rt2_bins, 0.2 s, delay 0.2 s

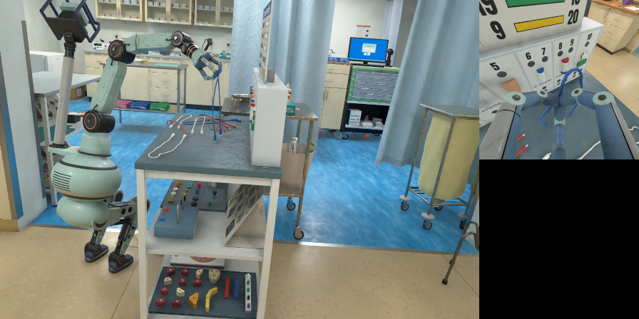R 63 -642 1159, -12 -85 -51, -84 36 -40, 2, tips 0 -8 133, 9 5 133, -7 5 133. Base. Camera -1361 -1421 1336, 86 39 -33, 43 -90 7

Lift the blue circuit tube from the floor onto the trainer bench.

0 114 121 105 139 122 119 255 128 128 128 128 128 128 128 128 128 128 128 128
